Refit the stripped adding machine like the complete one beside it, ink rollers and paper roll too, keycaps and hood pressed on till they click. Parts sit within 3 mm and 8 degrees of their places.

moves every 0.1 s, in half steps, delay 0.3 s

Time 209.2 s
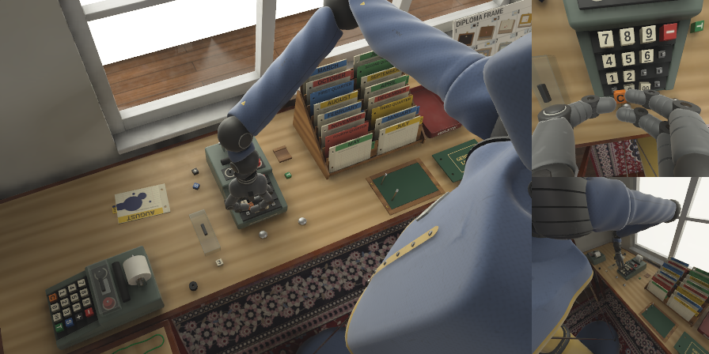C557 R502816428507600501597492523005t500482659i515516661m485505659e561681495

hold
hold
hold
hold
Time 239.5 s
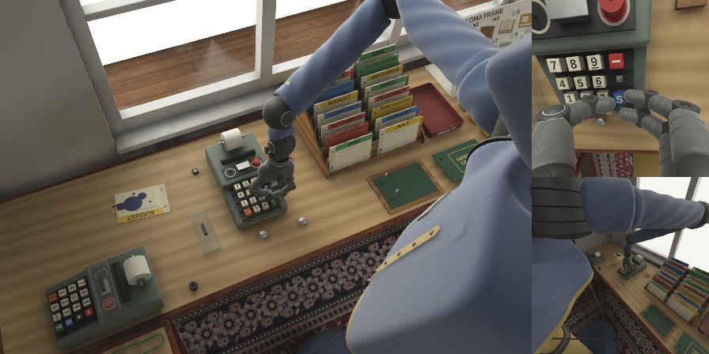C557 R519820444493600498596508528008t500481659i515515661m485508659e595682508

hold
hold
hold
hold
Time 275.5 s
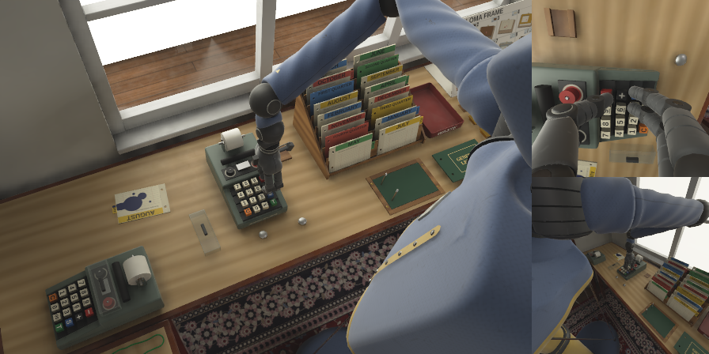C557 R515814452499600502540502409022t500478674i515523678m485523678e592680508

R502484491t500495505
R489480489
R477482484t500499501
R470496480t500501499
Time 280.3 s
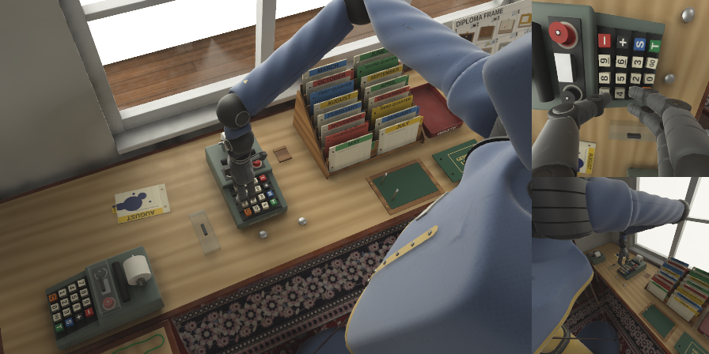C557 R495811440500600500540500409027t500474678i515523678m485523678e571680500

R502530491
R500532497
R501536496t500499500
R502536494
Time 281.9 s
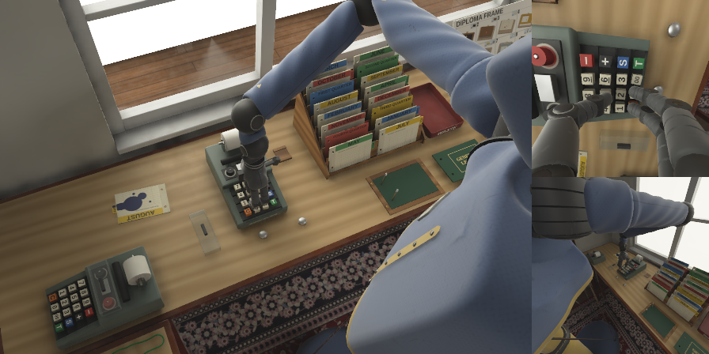C557 R504815439500600501540501409024t500477676i515523678m485523678e577683502

R502530491
R502506491t500496504
R505484494t500495504
R514480501t500496503
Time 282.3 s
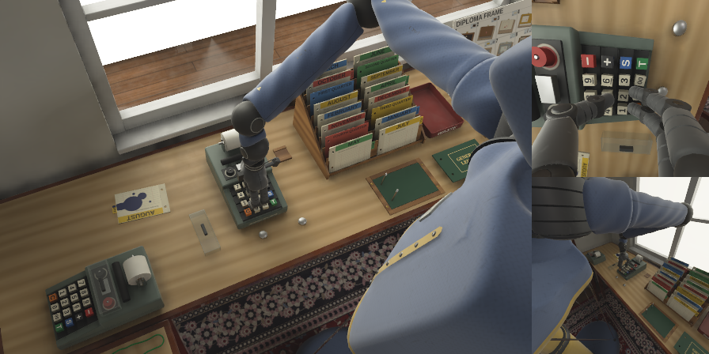C557 R504815439499600503540503408022t500478674i515523678m485523678e576684502

R527482508t500499501
R535496510t500501499
R533508510
R519518505t500501499e518500506
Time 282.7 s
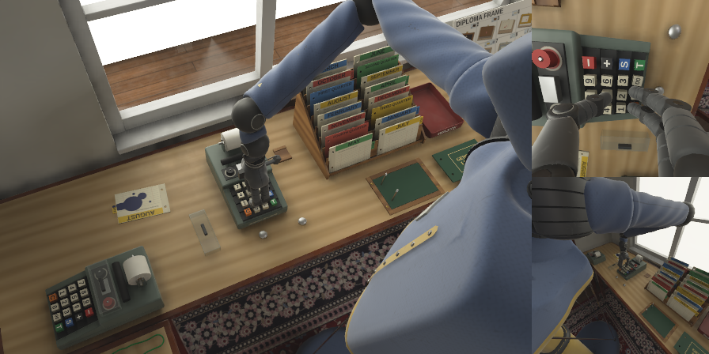C557 R507812440500600500540500409027t500473678i515523678m485523678e580682503

R506524499
R498530496
R501536496
R502534494
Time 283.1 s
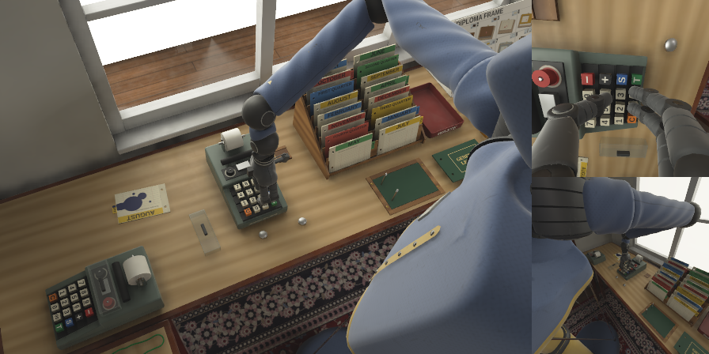C557 R511814442500600500540500409025t500476676i515523678m485523678e584682505

R502528494
R502506494t500496504
R502484494t500495504
R501482496
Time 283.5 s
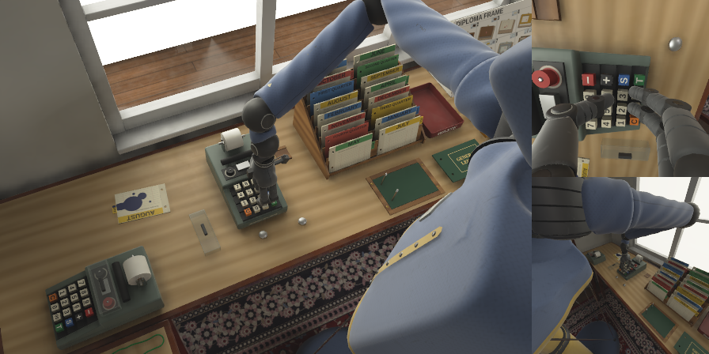C557 R511815442499600503540503408023t500478674i515523678m485523678e583683504

Rt500499501
R504496495t500501499
hold
Rt500501499
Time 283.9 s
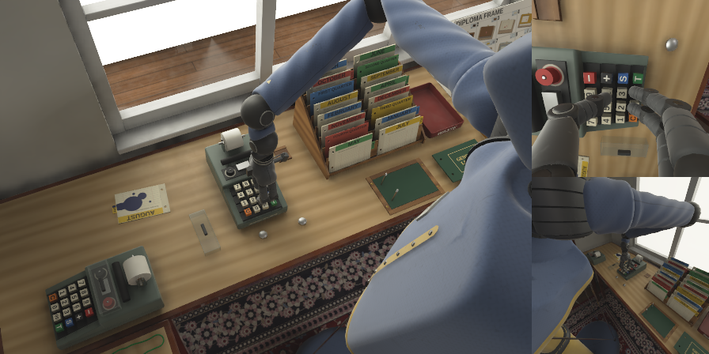C557 R511813442500600500540500409027t500474678i515523678m485523678e584682505

hold
R507500501
R519496505
R530498510
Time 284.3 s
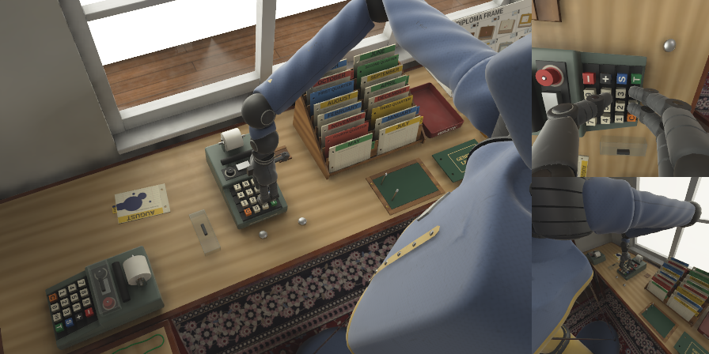C557 R511813442500600500540500409026t500475677i515523678m485523678e584682505

R533506513e536492513
R527516508e528498509
R513522503e513506503
R503528500e503508500
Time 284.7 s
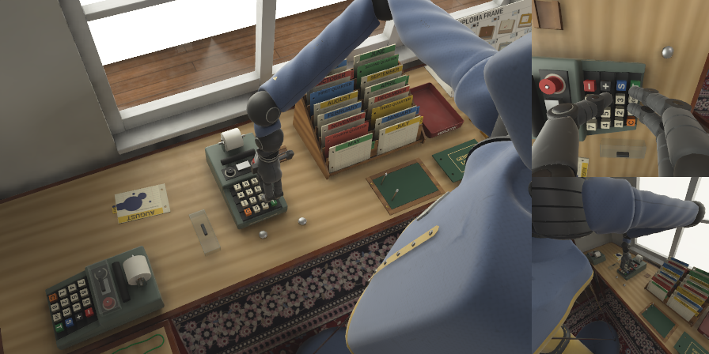C557 R517812444500600500541500409026t500475677i515523678m485523678e590681507

R500532497e501512498
R501534496
R502534494t500496503
R502518494
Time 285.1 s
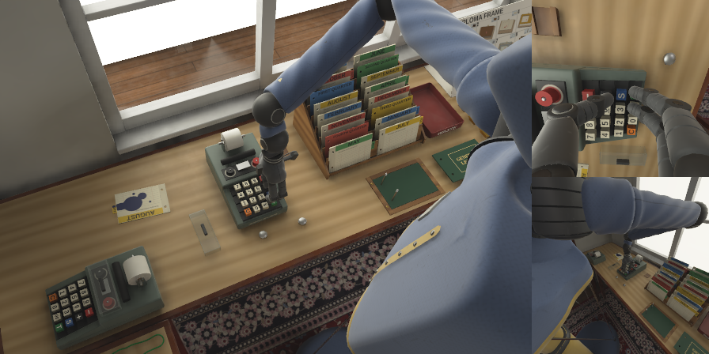C557 R518815445499600502540502408022t500478674i515523678m485523678e590682507

R503492492t500494505
R504480488
R509480479
R516492467t500501499
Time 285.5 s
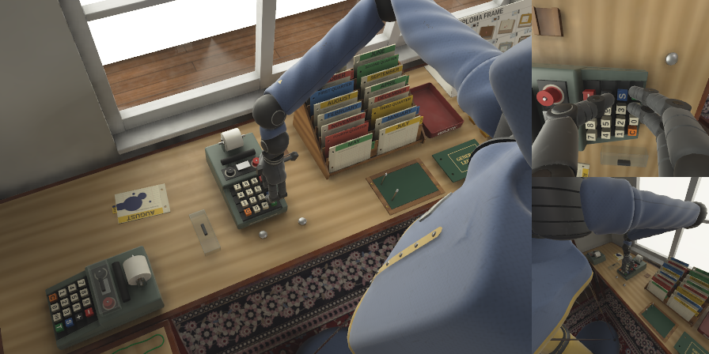C557 R518815445499600502540502409024t500476676i515523678m485523678e590682507

R518512463
R512524471t500502499
R503528487
R499528494
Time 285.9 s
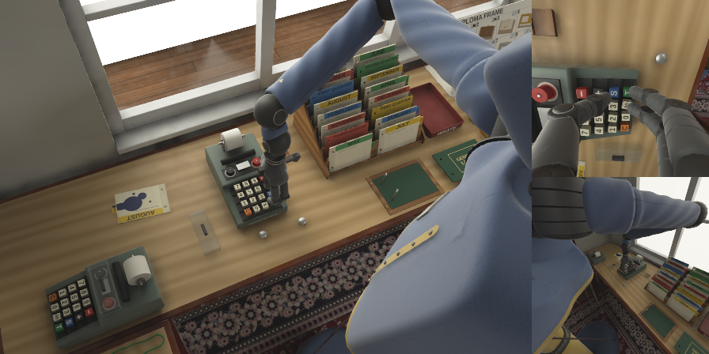C557 R521814439500600500541500409026t500475677i515523678m485523678e590683507

R501532496
R502538494
Rt500498502
R503518492t500497503e506500502
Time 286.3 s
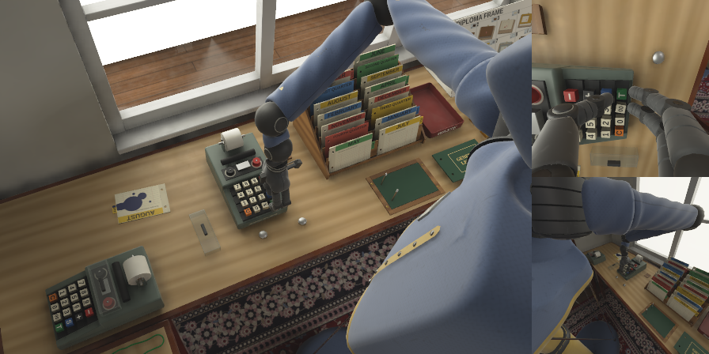C557 R521817439499600502540502408024t500477675i515523678m485523678e589685506

R503494492t500496503e509484507
R496480492t500497503
R484480488
R473488482t500501500
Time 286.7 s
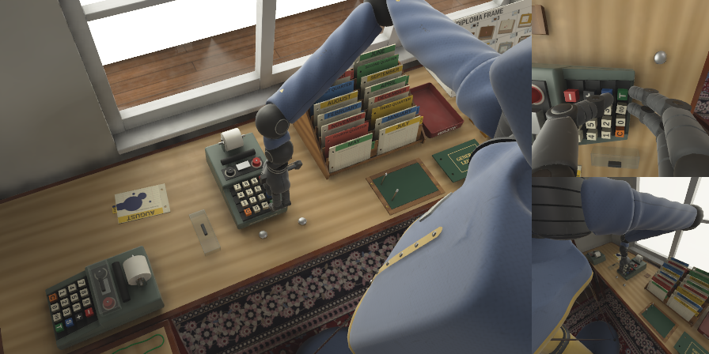C557 R521816438499600502540502409026t500475677i515523678m485523678e588684506

R469502481t500501499
R474512485t500501499
R486522492
R497528498
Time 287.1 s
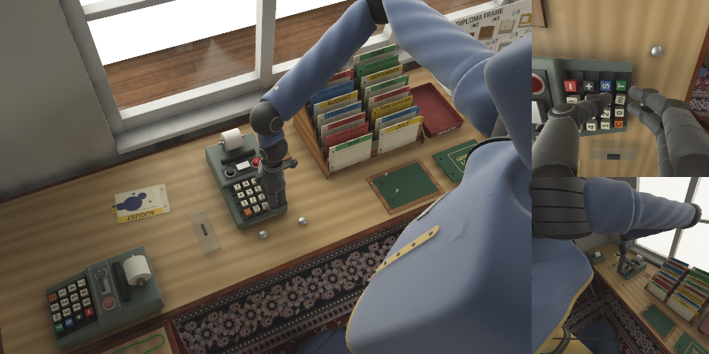C557 R516814436500600500541500409026t500475677i515523678m485523678e584684504

R503532500
R504536495
R505534494
R505518494t500495504
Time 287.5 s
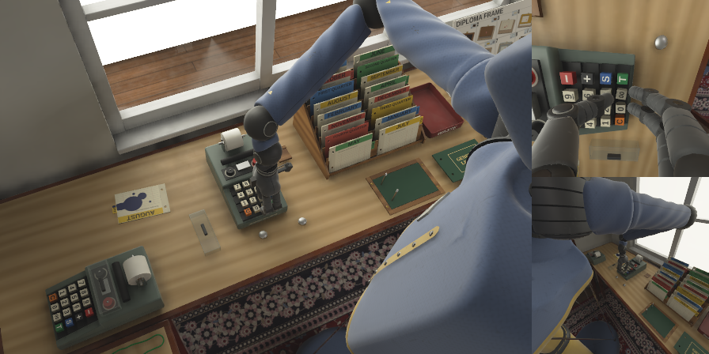C557 R514817435499600501540501408022t500478674i515523678m485523678e582686503

R505492494e508484506
R499480492t500495504
R484480488
R473490482t500501500
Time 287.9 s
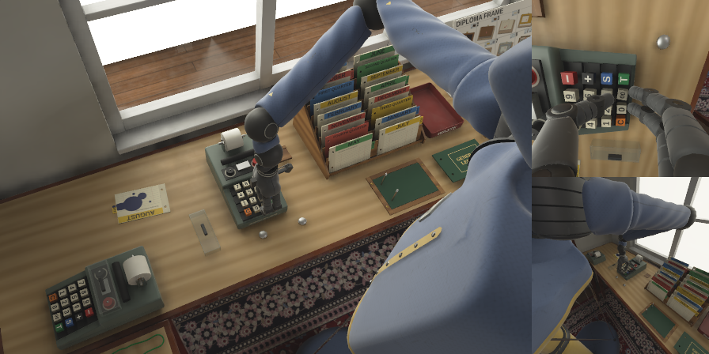C557 R514816435499600502540502409025t500476676i515523678m485523678e581685503

R468502480t500502499
R475512486
R488520493t500501499
R498528496
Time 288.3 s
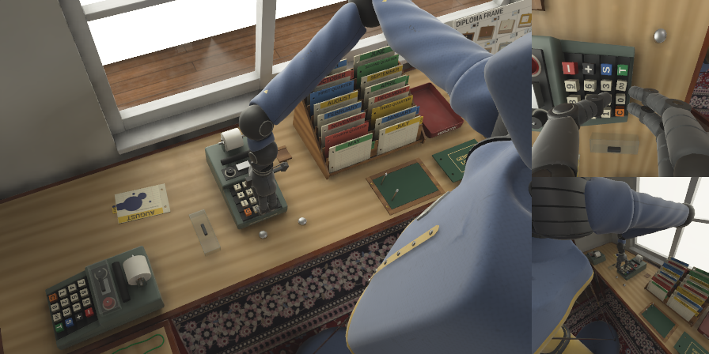C557 R509814432500600500541500409026t500474678i515523678m485523678e577684502

R501532498
R504536495
R505534494
R505518494t500497503
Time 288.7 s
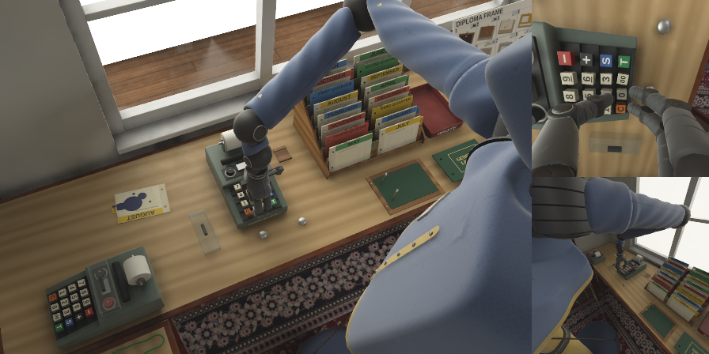C557 R507817433499600502540502408023t500478674i515523678m485523678e575686500

R505494494t500496504
R504482495t500496504
R502484497
Rt500501499
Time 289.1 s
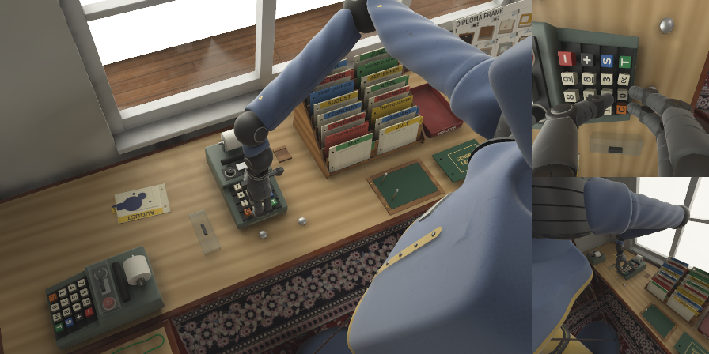C557 R507816432499600502540502409025t500476676i515523678m485523678e575686500

hold
hold
R486498492
R473496486e475492490
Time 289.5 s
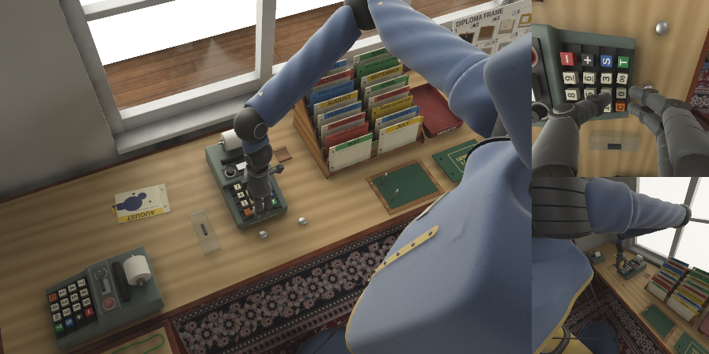C557 R507814432500600500540500409026t500475677i515523678m485523678e576685501

R465502483e469492488
R469510484
R481518488
R496524495
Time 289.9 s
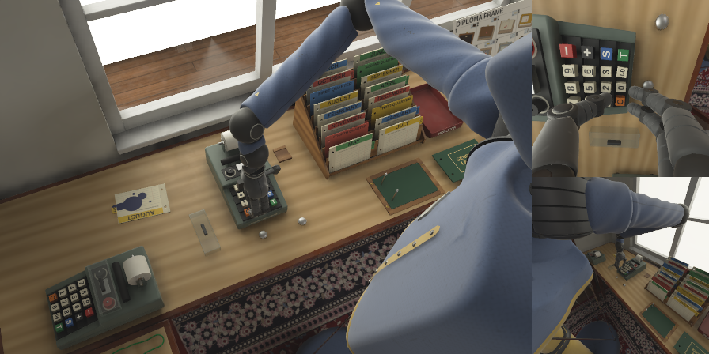C557 R503814430500600500541500409026t500475677i515523678m485523678e571684499

R501530498
R502534497
R505536494
R505530491t500497503
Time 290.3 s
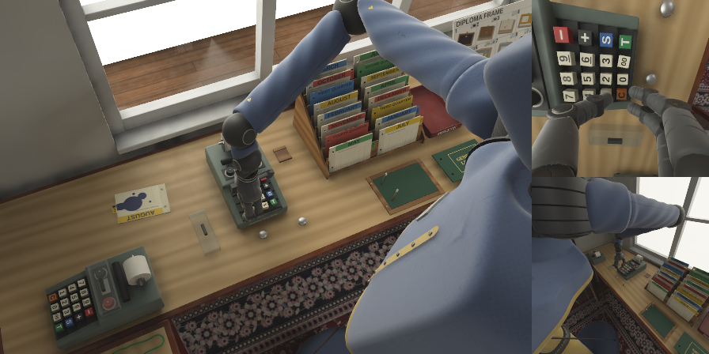C557 R500817429500600501540501409024t500477675i515523678m485523678e569686497

R506506492t500496504
R506484492t500496504
R509480482t500497503
R514484473t500499500
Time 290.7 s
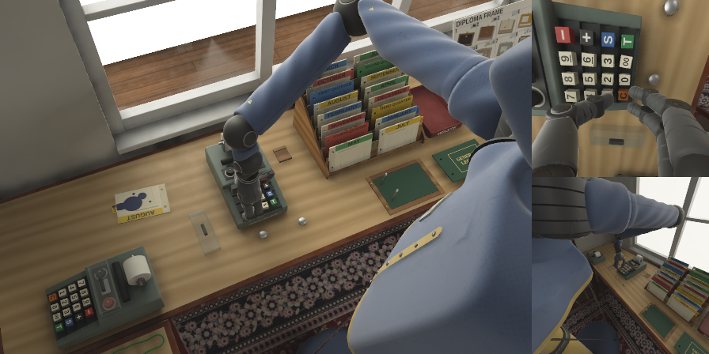C557 R500817429499600502540503409024t500477676i515523678m485523678e568687497

R517502465t500501499
R514518465e492510494
R508528476t500501499e494510495
R502530491
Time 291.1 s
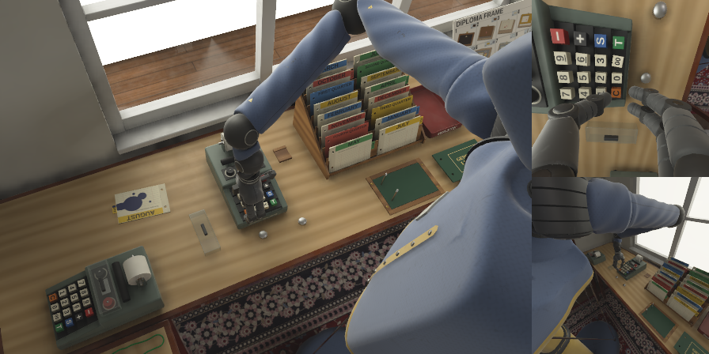C557 R502814425500600500540500409026t500474677i515523678m485523678e568687497

R500532500
R501534498
R504534495t500497502
R503528492t500495504
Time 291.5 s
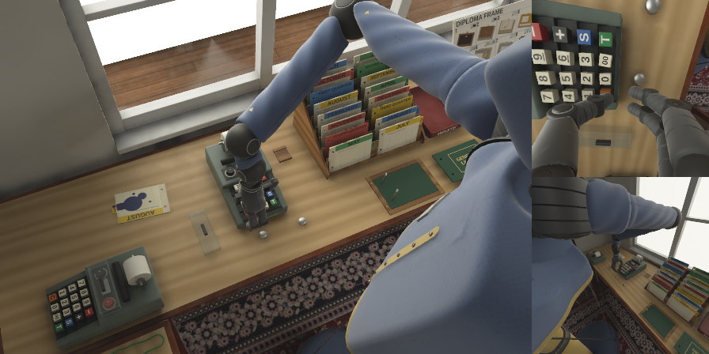C557 R503819423499600501540501408022t500479674i515523678m485523678e566689496

R505504494t500494505
R506482495
R516478502t500494504
R527484508t500499501
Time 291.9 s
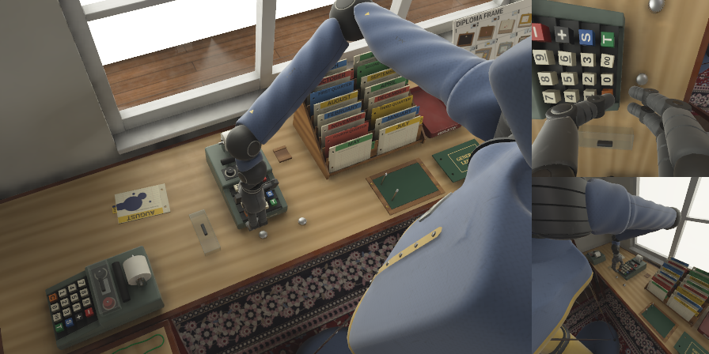C557 R503818422499600502540502409024t500477676i515523678m485523678e566689495

R534498511t500502499
R533508510t500503498
R521518506
R507524501
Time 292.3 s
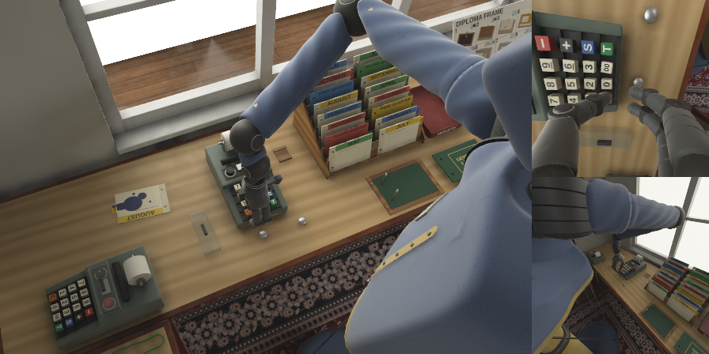C557 R508816424500600500540500409027t500474678i515523678m485523678e571687498

R500530497e500508497
R498534496
R499534494t500497502
R501528493
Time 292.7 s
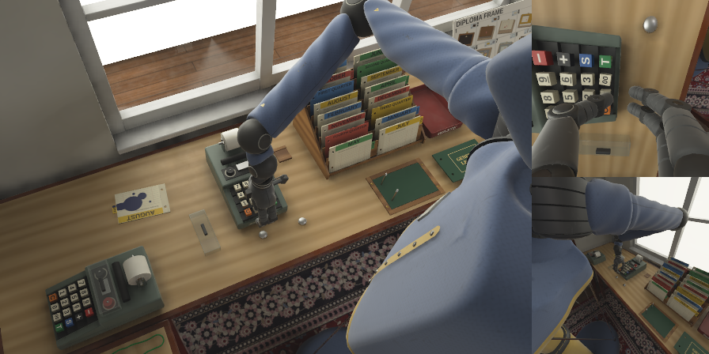C557 R510819426500600501540501409023t500478675i515523678m485523678e573689499

R502506491t500495504
R505482494t500494505
R514478501t500495504
R527484508t500499501
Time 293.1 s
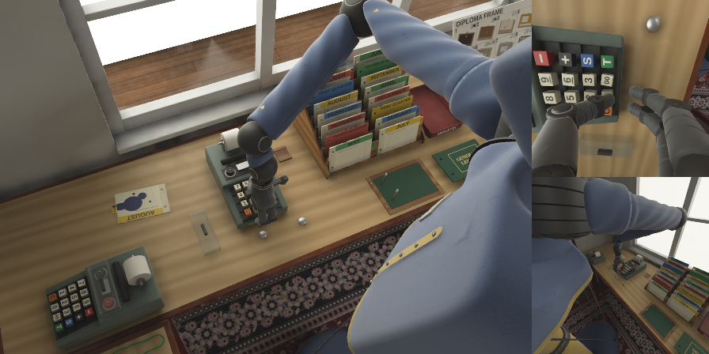C557 R510819426499600502540502409023t500477675i515523678m485523678e572689499

R535498510t500502499
R533508510t500502498
R519518505
R504524501
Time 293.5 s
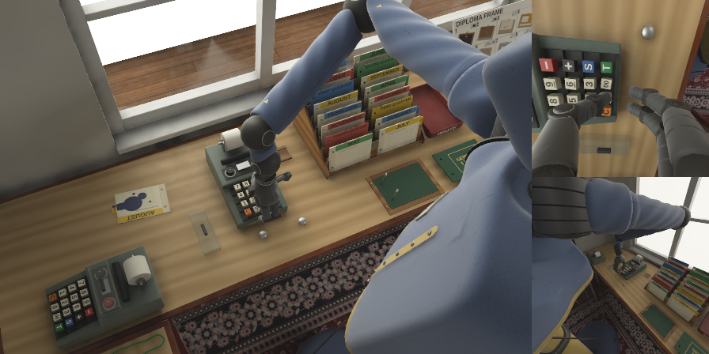C557 R516816428500600500541500409026t500474678i515523678m485523678e578687502

R497530498e501508498
R498534496e500510497
R501534493
R502528491t500496503
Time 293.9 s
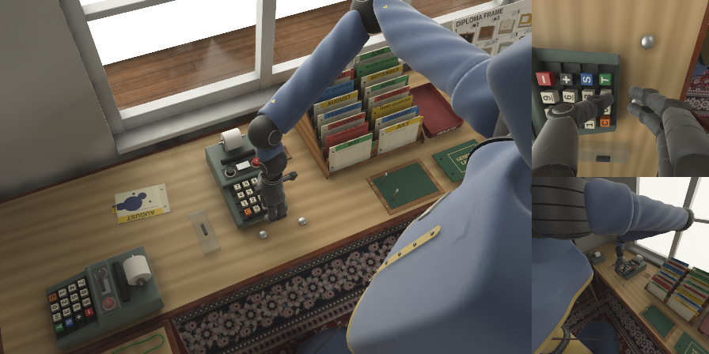C557 R517819429499600501540501408023t500478674i515523678m485523678e580688502

R502506494t500496504
R502484494t500495505
R501482496
R501486496t500499501
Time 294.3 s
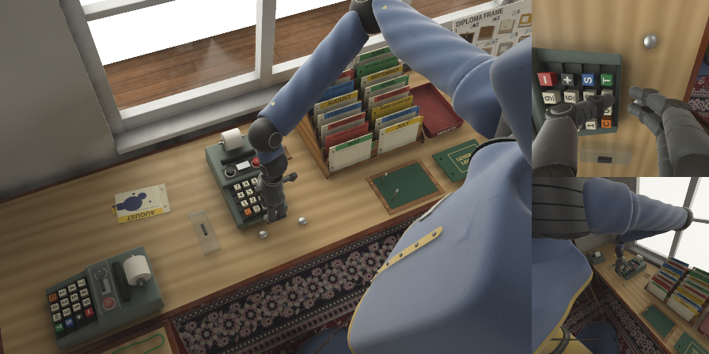C557 R517819429499600502540502408023t500477675i515523678m485523678e579688502

Rt500501499
Rt500502498
R501500498
R512498504
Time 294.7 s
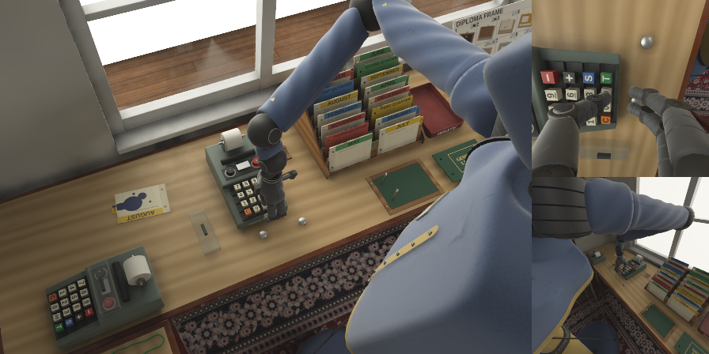C557 R517816428500600500541500409026t500474678i515523678m485523678e580687502

R525498510
R533502510
R533510510
R519518505
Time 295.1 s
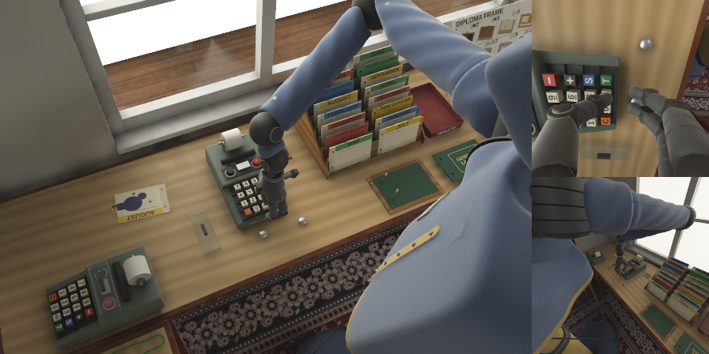C557 R520815430500600500540500409025t500475676i515523678m485523678e583686504

R507524501
R500530497e500510497
R501534496e501510498
R502534494t500497502
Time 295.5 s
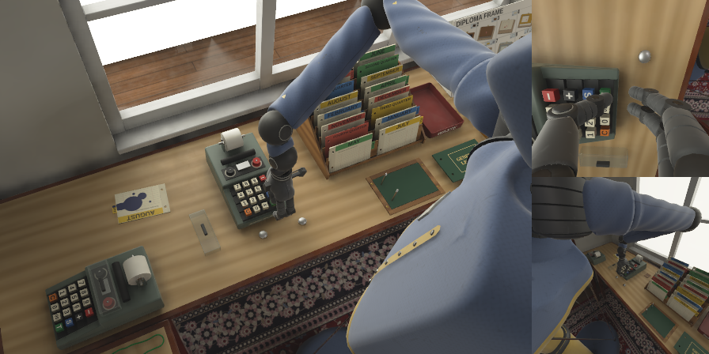C557 R524818431500600500540500409024t500477676i515523678m485523678e587688505

R503528492t500496504
R503504492t500495505
R505482494t500494505
R502482497
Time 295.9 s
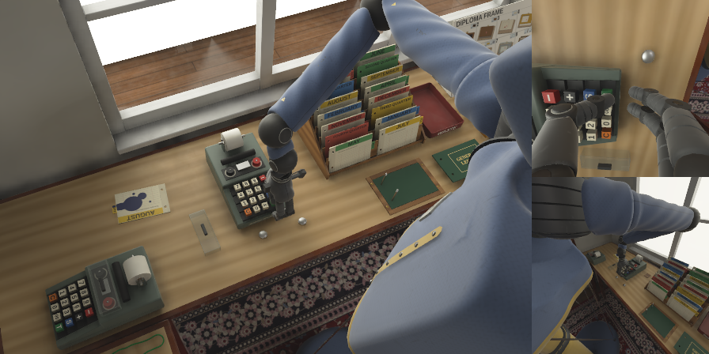C557 R524819432499600503540503408022t500479674i515523678m485523678e586688504

R502488497t500499500
Rt500501499
hold
R500500497t500500499i500501500m500501500
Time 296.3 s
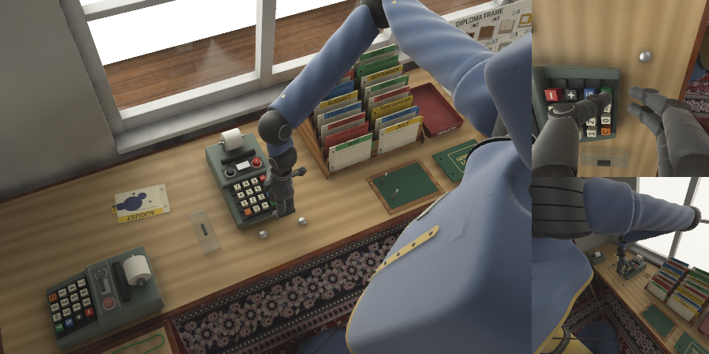C557 R524816431500600500541500409027t500474678i515523678m485523678e587686505

R497496498500502500500
R492492497500506500500
R481486493500514500500
R464482487500526500500
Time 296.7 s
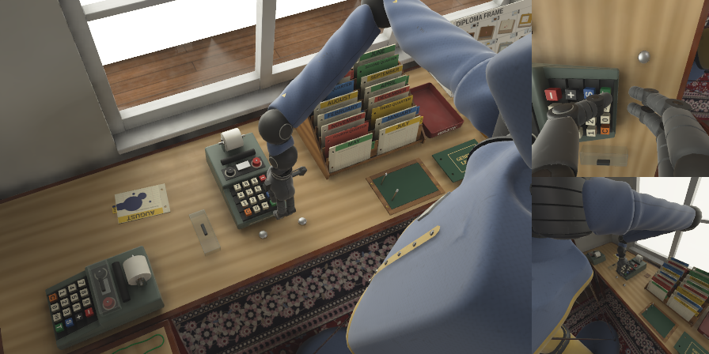C557 R524816431500600500540500408027t500474677i515524678m485524678e587686505

R440482479500546500500e454496484
R420488473501564498500e434498477
R400492468501578498500e422506467
R389496467500584500500
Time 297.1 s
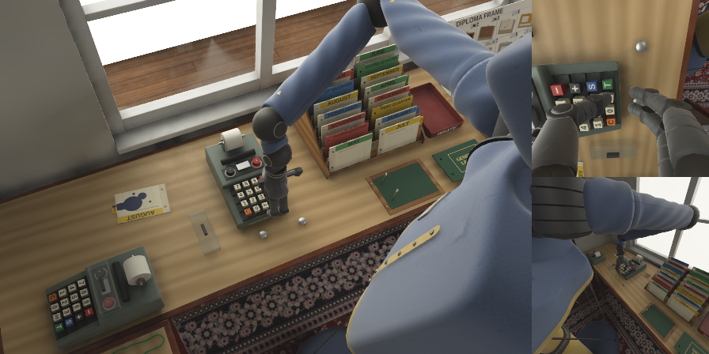C557 R516812429500600500521500402027t500474677i515524678m485524678e581685503

R386504465502590501500e414512454
R386512465502592501500e404494448
R390520466502588501500e413506445
R398528469502580501500e432526447
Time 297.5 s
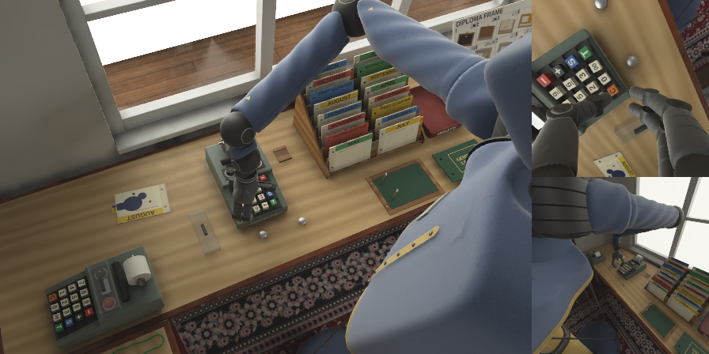C557 R491812422501600500453500412027t500474677i515524678m485524678e563688494

R417532474500566503500
R437532479500550503500
R463526486500532503500
R481518493502518501500
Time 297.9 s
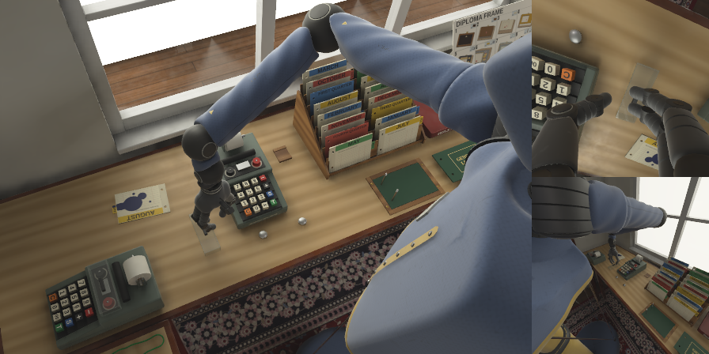C557 R472816417501600500417501445027t500474677i515524678m485524678e546692482

R491510495
R498504496
hold
hold
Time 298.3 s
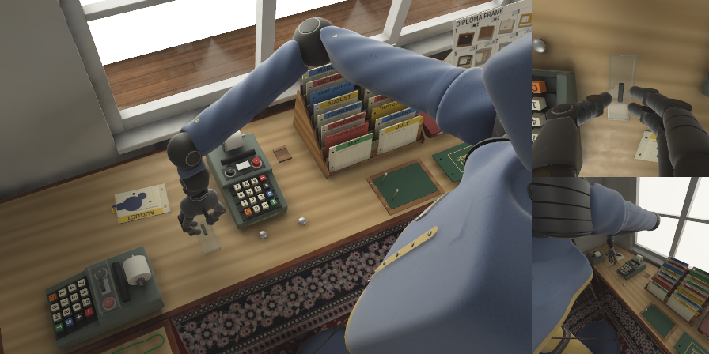C557 R466820415501600500409501459027t500474677i515524678m485524678e543697478

hold
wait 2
R501506498
R501510498
R501518498
